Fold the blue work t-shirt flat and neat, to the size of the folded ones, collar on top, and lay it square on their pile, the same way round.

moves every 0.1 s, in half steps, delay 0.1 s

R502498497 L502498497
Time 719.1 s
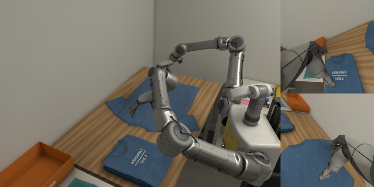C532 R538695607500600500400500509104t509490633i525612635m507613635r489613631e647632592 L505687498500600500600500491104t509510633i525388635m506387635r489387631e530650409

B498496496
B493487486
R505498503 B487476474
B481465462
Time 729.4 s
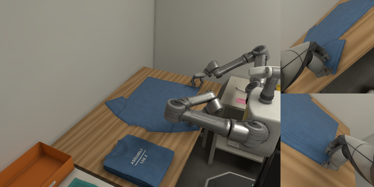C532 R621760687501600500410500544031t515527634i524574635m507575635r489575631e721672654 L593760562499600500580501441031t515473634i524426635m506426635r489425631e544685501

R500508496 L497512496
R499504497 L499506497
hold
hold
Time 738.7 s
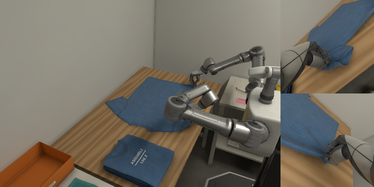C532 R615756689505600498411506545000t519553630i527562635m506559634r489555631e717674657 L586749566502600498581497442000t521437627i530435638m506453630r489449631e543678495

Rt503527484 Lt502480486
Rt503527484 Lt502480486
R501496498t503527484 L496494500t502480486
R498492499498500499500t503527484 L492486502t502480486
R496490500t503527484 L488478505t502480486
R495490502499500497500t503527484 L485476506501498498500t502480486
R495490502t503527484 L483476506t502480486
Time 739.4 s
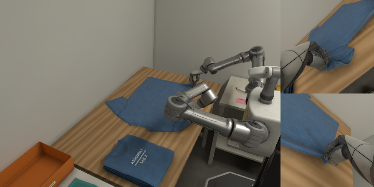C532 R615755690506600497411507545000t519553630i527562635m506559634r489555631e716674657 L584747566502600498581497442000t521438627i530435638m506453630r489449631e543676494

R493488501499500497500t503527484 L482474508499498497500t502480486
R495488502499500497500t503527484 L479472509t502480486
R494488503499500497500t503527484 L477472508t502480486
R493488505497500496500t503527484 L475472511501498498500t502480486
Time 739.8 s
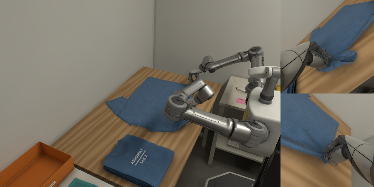C532 R613753690508600496411509545000t519553630i527562635m506559634r489555631e714675658 L580741569504600497582495443000t521438627i530435638m506453630r489449631e543674491

R491488504498500495500t503527484i494476489 L473474512499498497500t502480486
R491490504498500495500t503527484 L470474513499498497500t502480486
R488490505498500495500t503527484 L467474514499498497500t502480486
R488488505498500495500t503527484 L464474514499498497500t502480486
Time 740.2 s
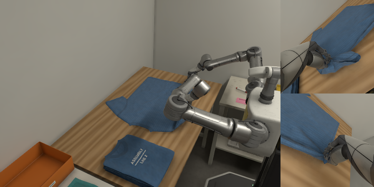C532 R612751692511599494411513544000t519553630i527562636m506559634r489555631e711676659 L574736572505600497583494444000t521438627i530435638m506453630r489449631e543672488

R487488507497500494500t503528484 L461474517499498497500t502480486
R487490507497500494500t503528484 L457474519497498496500t502480486
R484490507498500492500t503527484 L453474522497498496500t502479486
R482490508498500492500t503527483m500489495 L451474523497498496500t502479486
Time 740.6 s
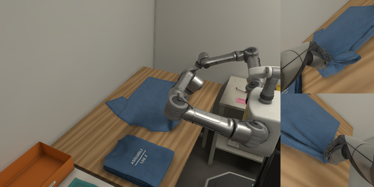C532 R609749693516598492412518544000t519553630i527562636m506559634r489555631e707677661 L565730576508600495583490446000t521438627i530435637m506453630r489449631e543671487

R482490508498500492500t503527483i494475488r500499500 L449476522499498497500t502479486
R483490506496500491500t503527483 L449480522499498497500t502480486
R483492506496500491500t503527483 L449484522497498496500t502480486
R483496506498500492500t503527483i496474488 L451490523497498496500t502479486
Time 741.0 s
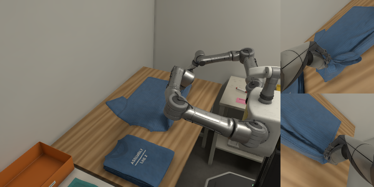C532 R605748696523597489413525543000t519554630i525563636m506559634r489555631e700679663 L554726582511599493584487447000t521438627i530435638m506453630r489449631e543671488

R484496507497500494500t503527483 L453496522499498497500t502479486
R483496506497500494500t503527483 L454500520499496497500t502480486
R483498506498500492500t503527483 L455506518499496497500t502480486
R483500506496500491500t503527483 L457512519499496497500t502479486
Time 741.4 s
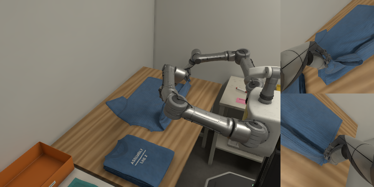C532 R601747698528595486415531542000t519554630i525563636m507559634r489554631e692682664 L544725587515598491584483449000t521438627i530435637m506453630r489449631e544672491

R484500507496500491500t503527483 L457516519499496497500t502479486
R485500506497500494500t503527483 L460516519499496497500t502480486
R486502504498500495500t503527483 L462516515499498497500t502480486
R486502504498500495500t503527483 L464516514498498499500t502479486
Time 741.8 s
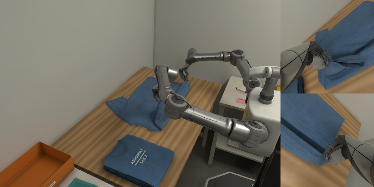C532 R598748699534593483417538541000t519554630i525563636m507559634r489554631e684684665 L534728592518598490585479452000t521438627i530435637m506453630r489449631e544676496

R486500504497500494500t503527483 L466518515498496499500t502479486
R487500502497498494500t503527484 L469518515t502480486
R489502503498498495500t503527484 L473518512501498498500t502480486
R489502503498500495500t503527484e463506497 L475518509501498498500t502479486
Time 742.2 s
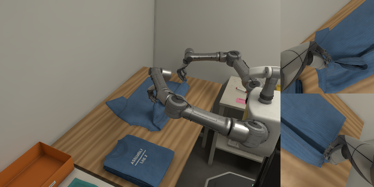C532 R595749701538590481419543540000t519554630i525563636m507559634r489554631e678686665 L526732596520597489586477454000t521438627i530435637m506453630r489449631e546679502

R492504502498500495500t503527484e463504497 L476518510500498500500t502479486
R492502502498500495500t503527484 L479520509500498500500t502479486
R492504502t503527484 L482520508500498500500t502480486
R493504501499500497500t503527484 L481520505500498500500t502480486
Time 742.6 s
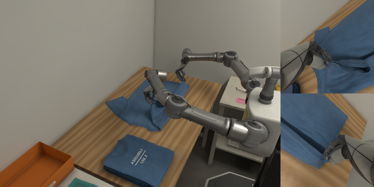C532 R593750702542588479421547539000t519554630i525563636m507559634r489554631e672686665 L521737598522597489586476455000t521438627i530435637m506453630r489449631e547683506

R495502502498500495500t503527483 L484520505501498498500t502479486
R494502499t503527483 L486518504501498498500t502479486
R494502499499500497500t503527483 L489516503500498500500t502479486
R498500499t503527483 L495508502t502480486
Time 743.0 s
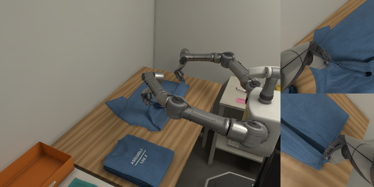C532 R591751702544587478422549539000t519554630i525563636m507559634r489554631e668687664 L517742600523597489586474456000t521438627i530435637m506453630r489449631e548686509

Rt503527483 Lt502479486
Rt503527483 L500498496500500500500t502479486
Rt503527483 Lt502479486
R501498498t503527483 L501498498t502480486
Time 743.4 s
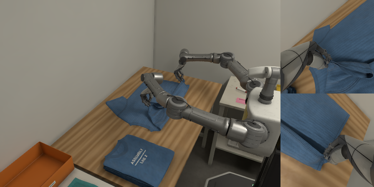C532 R591752703545587478423550539000t519554630i525563636m507559634r489554631e666688664 L516743601523597489586474457000t521438627i530435637m506453630r489449631e549687510

Rt503527483 Lt502480486
Rt503527483 Lt502479486
Rt503527483 Lt502479486
Rt503527483 Lt502480486
R499496497t503527483 L499500497t502480486
R496498500t503527483 L494504499t502479486
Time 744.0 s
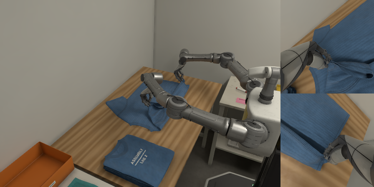C532 R591752703545587478423550539000t519554630i525563636m507559634r489554631e666688664 L516743601523597489586474457000t521438627i530435637m506453630r489449631e549687510

R492500502498500499500t503527483 L489508503t502479486
R489502503499500497500t503527483 L485512506t502480486
R489504503499500497500t503527483 L485514506t502480486
R489504503t503527483 L484514505t502480486
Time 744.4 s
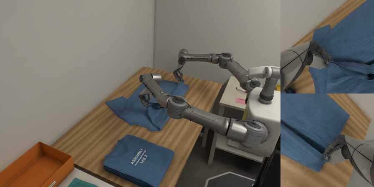C532 R589752704546586477423551538000t519554630i525563636m507559634r489554631e663689663 L513745602523597489586474457000t521438627i530435637m506453630r489449631e550689513

R487504502499500497500t503527483 L484516505t502479486
R486504504t503527483 L484518505t502480486
R488506505t503527483 L482520504t502480486
R489508503501500498500t503527483 L484520505t502480486
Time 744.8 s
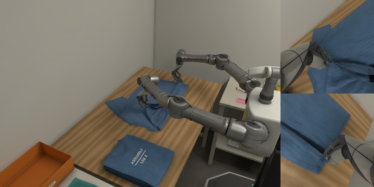C532 R586754705547585476424553538000t519554630i525563636m507559634r489554631e657691662 L509749604524596489586474457000t521438627i530435637m506453630r489449631e552691517

R490508501t503527483 L486520504t502480486
R490508501t503527483 L487520502t502480486
R492508502501498498500t503527483 L490518501t502480486
R492508502t503527483 L491516500t502480486
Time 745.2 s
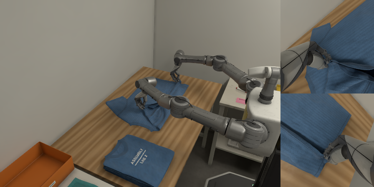C532 R583756706548585476424553538000t519554630i525563636m507559634r489554631e652693661 L505754606524596489586474457000t521438627i530435637m506453630r489449631e556695522

R493506501500500500500t503527483 L493516501t502480486
R496504500t503527484 L495514497t502480486
R498502499500500500500t503527484 L498508495t502480486
Rt503527483 L503502495t502479486
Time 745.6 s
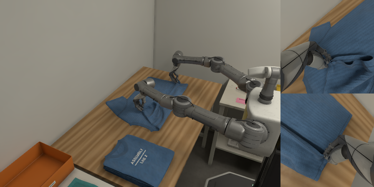C532 R582758708548584476425554537000t519554630i525563636m507559634r489554631e648695659 L503758607524596489586474457000t521438627i530435637m506453630r489449631e560697528

Rt503527483 Lt502479486
Rt503527483 Lt502480486
Rt503527483 Lt502480486
Rt503527483 Lt502479486
R503498495t503527483 Lt502479486
Rt503527483 Lt502479486
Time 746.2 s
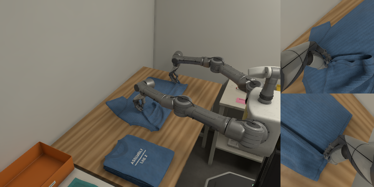C532 R581759708548584476425554537000t519554630i525563636m507559635r489554631e647695659 L503759607523597489586474457000t521438627i530435637m506453630r489449631e561698528

Rt503527483 Lt502479486
Rt503527483 Lt502479486
R503496495t503527483 Lt502480486
Rt503527483 Lt502480486
Rt503527483 Lt502479486
Rt503527483 Lt502479486
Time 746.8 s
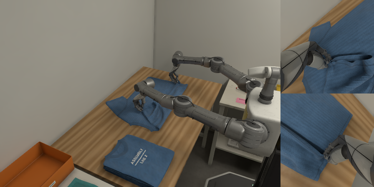C532 R581759707548584476425554537000t519554630i525563636m507559635r489554631e648695659 L503759607523597489586474457000t521438627i530435637m506453630r489449631e561698528

R502498497t503527483 Lt502480486
Rt503527483 Lt502480486
Rt502525485i496475488m499490495 Lt501482489i491527489m500501500r500499500
R502496497498500499500t500512494i497482493m499494497r500503500 Lt499496497i493521492m500495502r500496500
Rt498493502i499494498m500501500r500506500 L504496493501500503500t497513505i494511496m501490504r500493500
Rt497485504i500498499m501503501r500507500 Lt496523507i495503498m500488504r500492500
R502496497t497483505m501504501r500506500 Lt496521507i495505498
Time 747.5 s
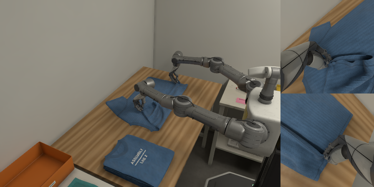C532 R581759708549584475425555537000t519553630i525564637m506559634r489557631e646695659 L502758607523597489587475457000t521440628i529436637m506449632r489445631e560698528

Rt497484504i499500499m501504501r500504500 L506498494501500503500t496524506i497502498m500491502r500494500
R502496497t499494501i500502500m500503500r500503500 Lt499508501i499499500m500496501r500497500
R500496496i500503500m500503500r500503500 L506498494502500501500t499504499i500495500m500495500r500495500
R499496497t500502499m500501500r500502500 L504496493503500502500t500499499i500497500m500498500r500498500
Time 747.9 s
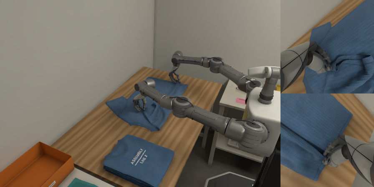C532 R581758708549584475425555537012t516535635i525563635m507564636r489564631e646695658 L502758607521597489587476457009t516464635i524439635m506438635r489438631e559697526

R499496497t500499499i500504500m500503500r500503500 L501496494503500504500t500502500i500495500m500495500r500495500
Ri500502500m500502500 Lm500497500r500497500
R499496497502500501500t499495500i500505500m500505500r500505500 L502496497501500503500t499505500i500494500m500495500r500495500
R497494498t500498500i500502500m500502500r500502500 L499494497503500504500t500502500i500497500m500498500r500498500
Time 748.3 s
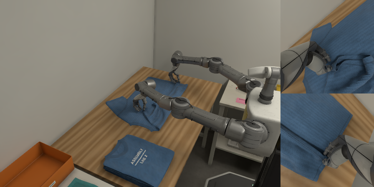C532 R581758708549584475425555537015t516535634i525566635m507567635r489567631e645695658 L502758607519598490587478456015t516465634i524434635m506434635r489433631e557697524

R494494499502500501500t499496500i500505500m500504500r500504500 L497494498503500504500t499505500i500495500m500495500r500495500
R494494499503500504500t500498500i500502500m500502500r500502500 L495496497502500505500t500502500i500498500m500498500r500498500
R496494500t499495500i500505500m500505500r500505500 L496496500503500506500t499505500i500495500m500495500r500495500
R496492500503500504500t499496500 L496492500504500505500
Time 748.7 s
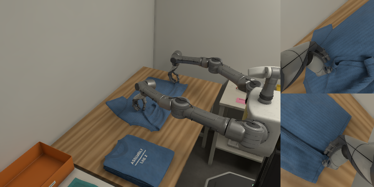C532 R579758709548585476424553538023t515531634i525571635m507571635r489571631e643695657 L501758607516598491588481456024t515469634i524429635m506429635r489428631e557697524

R493490501503500506500 L494490499504500505500
R490486501505500507500 L494488499503500506500
R490484501506500510500 L493484501504500509500
R489480503507500513500 L492480502504500509500
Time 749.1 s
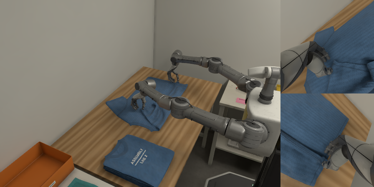C532 R577756710544587478422550539031t515527634i525574635m507574635r489575631e643695657 L498756608512599494589486456031t515473634i524425635m506426635r489425631e556696523

R488478505506500515500 L492478502504500509500
R486476504506500515500 L492476502504500509500
R487476502507502513500 L493476501505500507500
R488474500507502513500 L496476500504500505500
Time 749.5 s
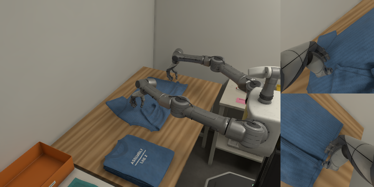C532 R573753712535592482418540541031t515527634i525574635m507574635r489575631e648693659 L495752610505600496589494456031t515473634i524425635m506426635r489425631e556694522

R489472503507502513500e509488500 L497474498503498506500
R489472503507502513500 L497472498
R489472503507502513500 L497472498503498504500
R490472501508502511500 L498472499503498504500
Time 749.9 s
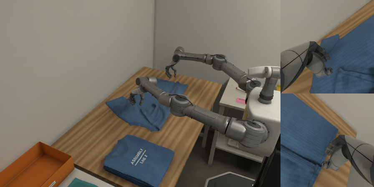C532 R570747713526595486415530544031t515527634i525574635m507574635r489575631e652690660 L494747611502600499590498456031t515473634i524425635m506426635r489425631e556691522

R490472501508504511500 L498472499502498505500
R492470502505504512500 L499472497502498505500
R492470502505504512500 L499470497503498504500
R492470502506504510500 L499470497503498504500
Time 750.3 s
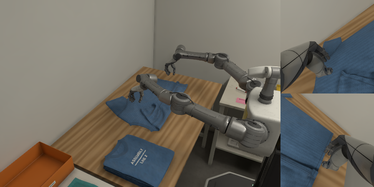C532 R567742715518598490414520547031t515527634i525574635m507574635r489575631e655688661 L493742612498600500591502458031t515473634i524425635m506426635r489425631e556688522

R493472501506504510500 L501474498
R493474501506504510500 L502476497502498501500
R493474501505502507500 L502474497502498501500
R494474499505502507500 L502474497501498503500
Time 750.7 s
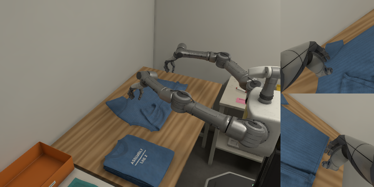C532 R565736716510599494414512550031t515527634i525574635m507574635r489575631e658687662 L492736612497600501591504459031t515473634i524425635m506426635r489425631e556685522

R496476500504504509500 L502478497501498503500
R497480501 L503482495
R499490497501500503500 L503490495
R498496495502500501500
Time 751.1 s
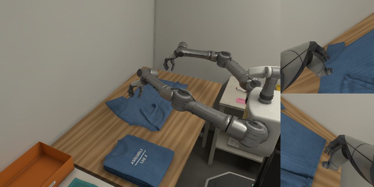C532 R563732717505600496415506552031t515527634i525574635m507574635r489575631e660686662 L492732612495600502592505460031t515473634i524425635m506426635r489425631e557683522

hold
hold
hold
hold
L506496494
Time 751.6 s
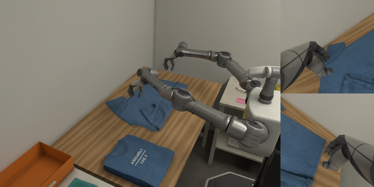C532 R563732717505600497415506552031t515527634i525574635m507574635r489575631e660686662 L492732612495600502592505460031t515473634i524425635m506426635r489425631e557683522

hold
hold
hold
L503498495 B502500499
B507500498
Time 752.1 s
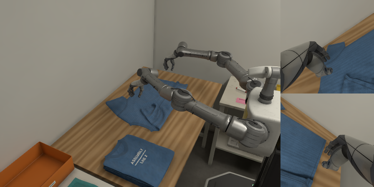C532 R563732717505600497415506552031t515527634i525574635m507574635r489575631e660686662 L492731612495600502592505460031t515473634i524425635m506426635r489425631e557683522

R501498498 B515499497
B524499495
B532499493
B538499491
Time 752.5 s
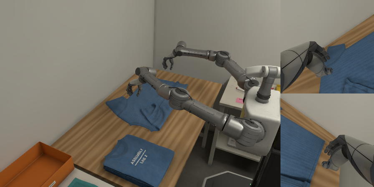C532 R560731721505600497415505553031t515527634i525574635m507574635r489575631e656686665 L488731616495600502591505459031t515473634i524425635m506426635r489425631e552683526

B543498490
B546498489
B547498490
B547499490
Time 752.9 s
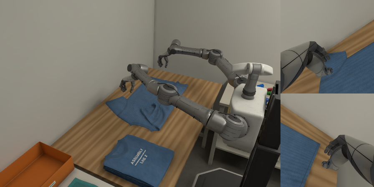C532 R550732733505600497417506556031t515527634i525574635m507574635r489575631e645686675 L475731631495600502590505457031t515473634i524425635m506426635r489425631e536683539

B544499490
B541498490
B536498492
B529499493
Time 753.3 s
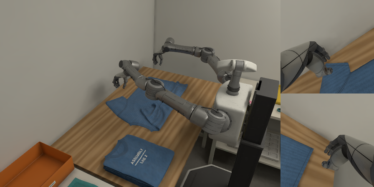C532 R539732746505600497419506558031t515527634i525574635m507574635r489575631e633686685 L461732646496600502589505454031t515473634i524425635m506426635r489425631e520683552

B521499495
B514500497
hold
hold
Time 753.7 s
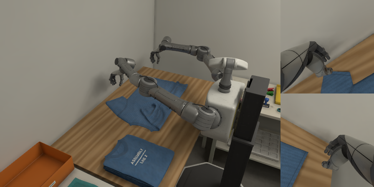C532 R534732753505600497420506559031t515527634i525574635m507574635r489575631e627685690 L455732655495600502588505452031t515473634i524425635m506426635r489425631e511682559

hold
hold
hold
hold
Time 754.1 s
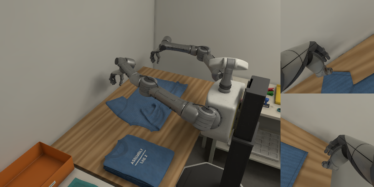C532 R535731753504600497420505559031t515527634i525574635m507574635r489575631e627686690 L455731654495600502588505452031t515473634i524425635m506426635r489425631e511683559

hold
hold
hold
hold
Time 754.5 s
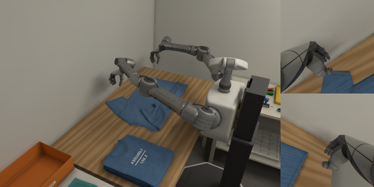C532 R534732753505600497420506559031t515527634i525574635m507574635r489575631e626686690 L455731654495600502588505452031t515473634i524425635m506426635r489425631e511683559

R498504487502498501500 L496506486
R492510477502496501500 L490512474499498497500
R490514474501494503500 L485514466
R489514471501494503500 L485516466499498497500
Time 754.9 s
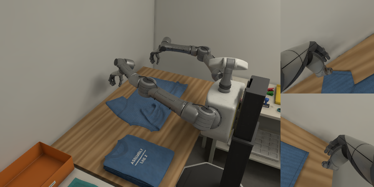C532 R533733751504600497419505558031t515527634i525574635m507574635r489575631e628686690 L453733652496600502588504453031t515473634i524425635m506426635r489425631e510683557

R490518469503494504500 L483520465499498497500
R488520468503492504500 L483522465499498497500
R488524468501492503500 L481524464499498497500
R485524469501492503500 L480524466499498497500
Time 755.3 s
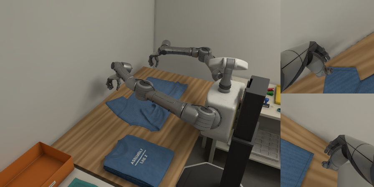C532 R530738745502600499416502554031t515527634i525574635m507574635r489575631e630688691 L449738645498600501589502454031t515473634i524425635m506426635r489425631e505685551

R488526473501492503500 L484526468
R489526475501494503500 L486528472499498497500
R489526478502494501500 L487526479
R492526482 L489526482
